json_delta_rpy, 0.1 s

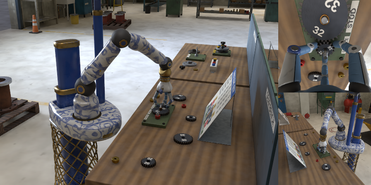R 224 415 901, 1 -1 -100, -99 -13 -1, 44, tips 0 -29 145, 29 17 146, -24 15 145. Base. Camera 1531 -663 1648, -77 53 -37, 56 83 1

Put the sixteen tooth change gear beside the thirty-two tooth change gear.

{"arm": {"position": {"x": 0.1, "y": 0.1, "z": -1.0}, "grip": 0.21, "middle": {"middle_x": -0.9, "middle_y": 1.5, "middle_z": 1.0}}}
